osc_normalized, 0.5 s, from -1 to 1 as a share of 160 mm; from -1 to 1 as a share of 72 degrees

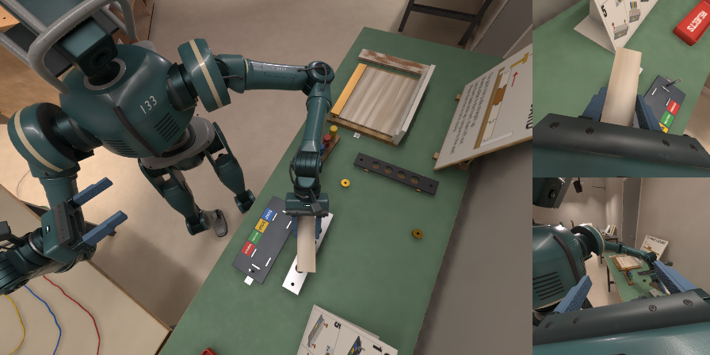R 320 -63 1247, -30 95 -7, 92 31 25, 110. L 494 289 965, 58 -30 -75, -46 -89 0, 49. Base. Camera 616 209 1663, -43 6 -90, 39 91 -13

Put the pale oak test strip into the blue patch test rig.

[0.000, 0.000, 0.000, 0.000, 0.000, 0.000, -1.00, -0.276, -0.470, -0.099, 0.001, -0.002, -0.268, 0.37, 0.000, 0.000, 0.000]
